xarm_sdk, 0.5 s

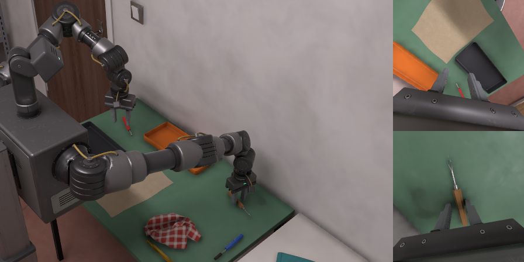R 669 -329 798, 0 0 -100, -98 21 0, 33. L 478 150 1000, 0 0 -100, -53 85 0, 45. Base. Camera -439 -1146 2182, 57 55 -61, 72 -69 5
right.set_servo_cartesian([669.3, -329.4, 798.4, 179.9, 0.2, -102.1])
right.set_gripper_position(252)
left.set_servo_cartesian([478.2, 150.3, 1000.5, 180.0, -0.1, -147.7])
left.set_gripper_position(348)
base.move(0.0, 0.0, 0.0)

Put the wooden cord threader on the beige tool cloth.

right.set_servo_cartesian([669.8, -329.2, 791.9, 179.9, 0.2, -102.2])
left.set_servo_cartesian([478.4, 150.5, 1000.3, 180.0, -0.1, -147.7])
base.move(0.1, 0.0, 0.0)
